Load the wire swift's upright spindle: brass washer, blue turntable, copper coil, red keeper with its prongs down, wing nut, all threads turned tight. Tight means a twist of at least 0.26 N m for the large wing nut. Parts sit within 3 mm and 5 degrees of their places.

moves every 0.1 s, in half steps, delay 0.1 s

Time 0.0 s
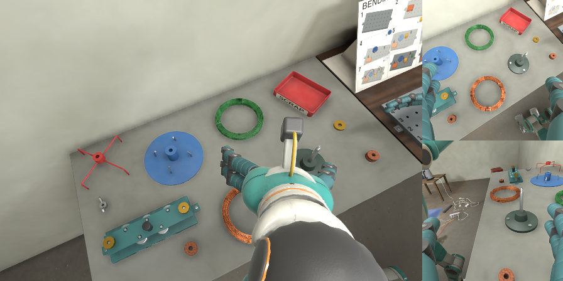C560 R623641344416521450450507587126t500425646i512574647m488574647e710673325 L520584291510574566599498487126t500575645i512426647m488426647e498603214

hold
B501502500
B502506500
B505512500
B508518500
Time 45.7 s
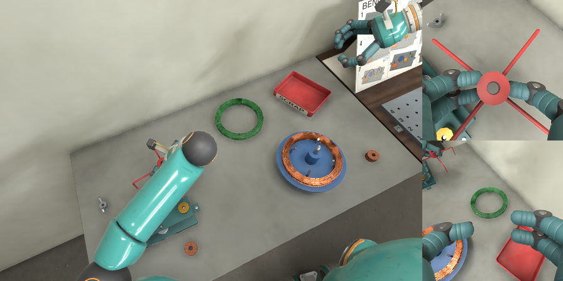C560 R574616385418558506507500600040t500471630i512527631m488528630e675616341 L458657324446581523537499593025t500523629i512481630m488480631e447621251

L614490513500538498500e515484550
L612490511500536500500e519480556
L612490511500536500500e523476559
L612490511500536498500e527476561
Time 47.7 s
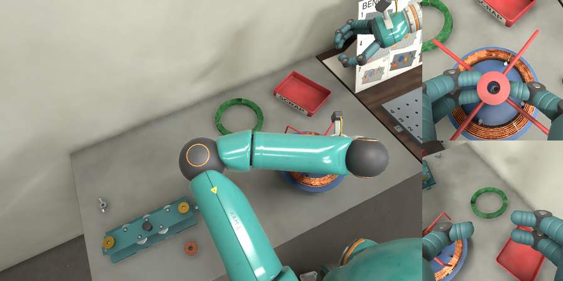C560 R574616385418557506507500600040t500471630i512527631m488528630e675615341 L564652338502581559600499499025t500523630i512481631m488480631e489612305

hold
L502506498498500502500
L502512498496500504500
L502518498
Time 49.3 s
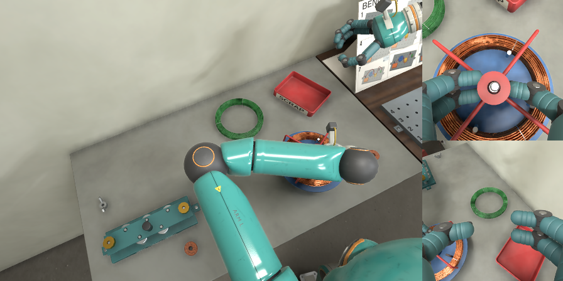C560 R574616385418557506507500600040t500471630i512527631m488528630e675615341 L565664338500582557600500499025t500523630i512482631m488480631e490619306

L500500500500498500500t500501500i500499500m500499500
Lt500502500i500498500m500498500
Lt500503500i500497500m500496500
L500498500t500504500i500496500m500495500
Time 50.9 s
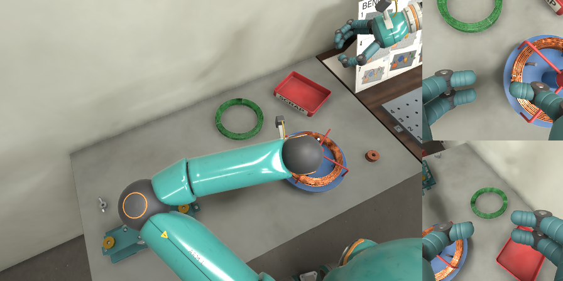C560 R574616385418557506507500600040t500471630i512527631m488528630e675616341 L530652330498588547599497511034t500527629i512475630m488475630e463612283

L385522479488490496500t500497499i500504499m500503499
L385520477488490496500t500500501i500499501m500499501
L385520477488490498500t500500501
L385520479488490498500
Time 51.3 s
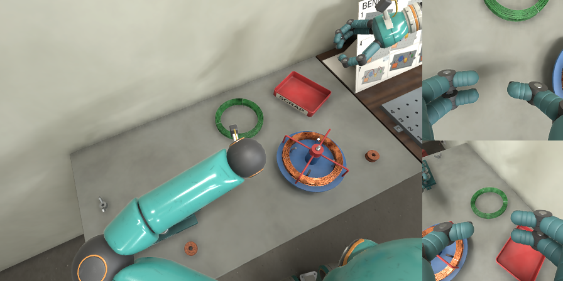C560 R574616385418557506507500600040t500471630i512527631m488528630e675616341 L505657325497592538598496518031t500525629i512477630m488477630e451610258

L383522479488490498500
L383522479488490498500
L385520477488490498500
L385520477488490496500
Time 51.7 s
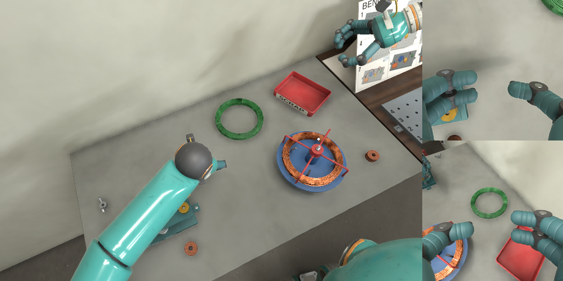C560 R574616385418557506507500600040t500471630i512527631m488528630e675616341 L480661320496595529597496526032t500525629i512476631m488476631e448606239

L385522477488490496500
L383522479488490498500
L383522479486490498500
L385520479486490498500
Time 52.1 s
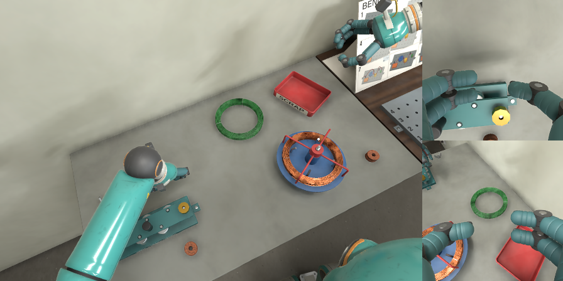C560 R574616385418557506507500600040t500471630i512527631m488528630e675616341 L455666315497598521594496533032t500525629i512476631m488476631e448603229

L385522477488490498500
L385522477488490498500
L385522477488492498500
L387522479488492498500e495520534
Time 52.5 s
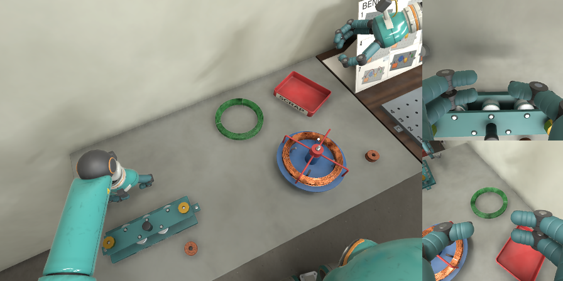C560 R574616385418557506507500600040t500471630i512527631m488528630e675616341 L430670309499599511592497540032t500525629i512476631m488476631e448605230

L394524480488490498500
L404522484490492500500
L422530486492494500500
L442532489494494500500
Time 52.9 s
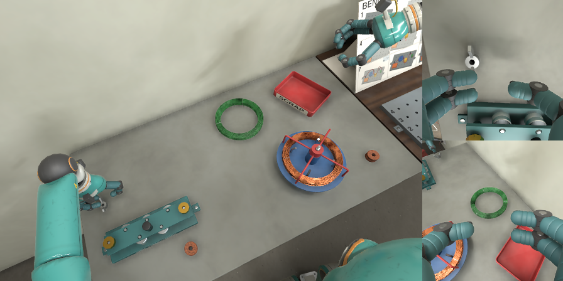C560 R574616385418557506507500600040t500471630i512527631m488528630e675615341 L408676305500600503589498545032t500525629i512476631m488476631e447611238

L468530493
L488524496
L498514500
hold
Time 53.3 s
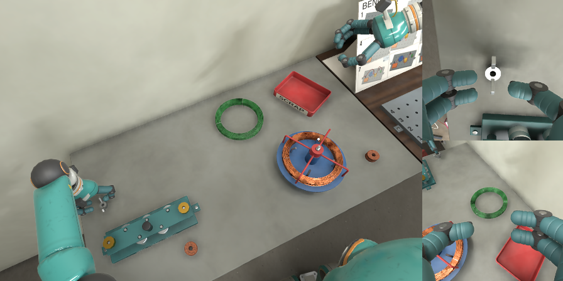C560 R574616385418557506507500600040t500471630i512527631m488528630e675615341 L402682303501600501588499547032t500525629i512476631m488476631e447616244

hold
hold
L500508500
L500520500500498500500
L500532502500496502500
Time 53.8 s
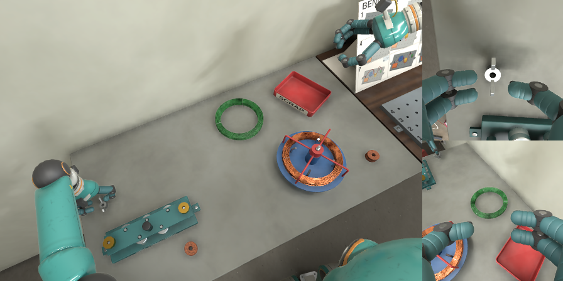C560 R574616385418557506507500600040t500471630i512527631m488528630e675615341 L402682304500600501588499547032t500525629i512476631m488476631e447616244

L500536502500496502500
L500532500
L500524500t500496500i500504500m500504500
L500514500t500495500i500505500m500505500
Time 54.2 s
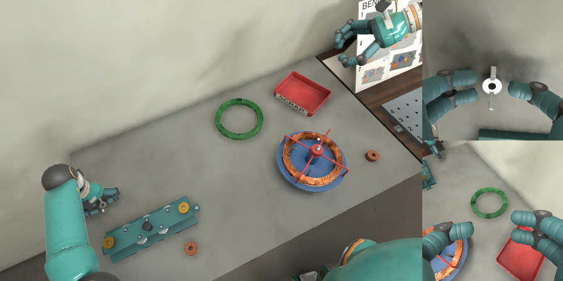C560 R574616385418557506507500600040t500471630i512527631m488528630e675616341 L402689304499600501587500549032t500525629i512476631m488476631e446619244

Lt500495500i500505500m500505500
Li500505500m500505500
L500502500t500498500i500505500m500505500
Lt500498500i500505500m500505500
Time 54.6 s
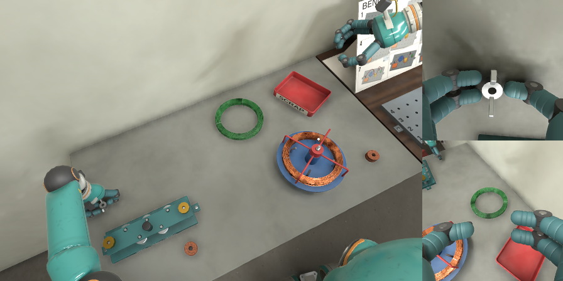C560 R574616385418557506507500600040t500471630i512527631m488528630e675615341 L402691304499600501587500549022t500520629i512481631m488481631e446619244

L500502500t500497500i500505500m500505500
Lt500496500i500505500m500505500
Lt500501500i500505500m500500501
Lt500500499i500501500m500501500
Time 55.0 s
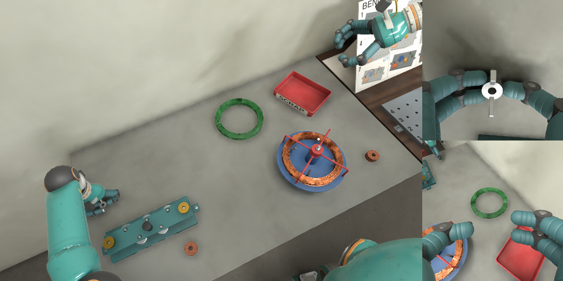C560 R574616385418557506507500600040t500471630i512527631m488528630e675616341 L402691304499600501587500549015t500518629i512486631m488486631e446619244

Lt500498499i500501499m500502499
Lt500495498i500502498m500503498
L500496500t500494498m500504498
L500486500t500494498i500504498m500505498
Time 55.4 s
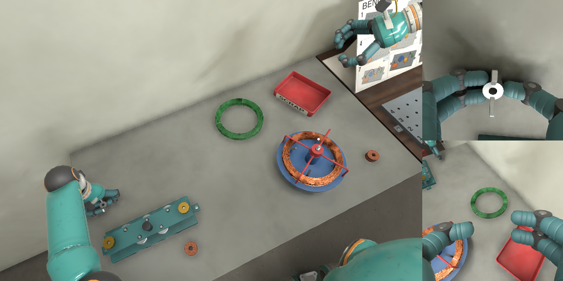C560 R574616385418557506507500600040t500471630i512527631m488528630e675616341 L402691304499600501587500549014t500518629i512487630m488487630e446619244

L500476502500498500500
L506468502
L524460505500494500500i500505498
L546456509500488500500
